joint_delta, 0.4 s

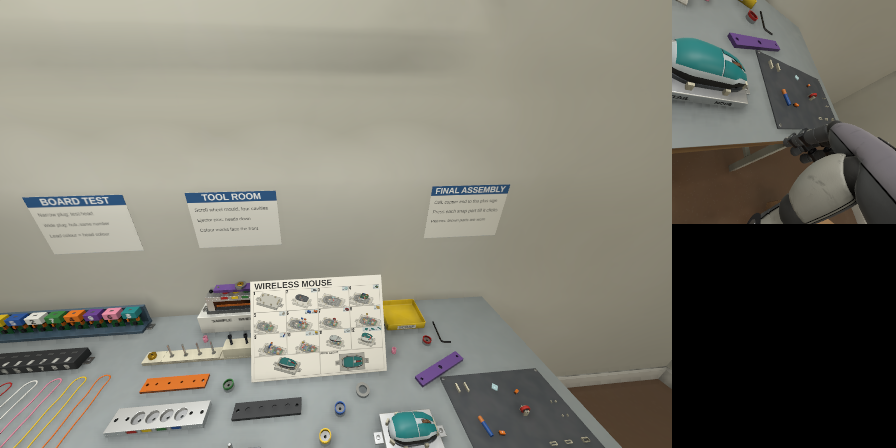R joints 110 20 42 134 44 75 -38, 377 -44 99, 0 0 -100, 97 -26 0, 81, tips 13 -10 103, 18 89 104, 3 90 105, -11 90 102. Torso joints 818. Base. Head 33 25. Camera 130 48 740, 76 50 -42, 55 -84 0

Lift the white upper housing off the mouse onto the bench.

R500499501501500502502500 B552478591
